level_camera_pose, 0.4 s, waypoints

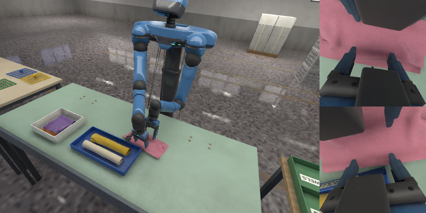R -59 784 683, 7 99 14, 83 2 -55, 75. L -13 786 754, -14 95 -29, -84 4 54, 76. Base. Camera 824, 5 58 81, 100 -8 0
R485696421507599514583502445075 L497697438486595471416504554076 B500500500

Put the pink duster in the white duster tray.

R485701420 L496701438487595470416505554076
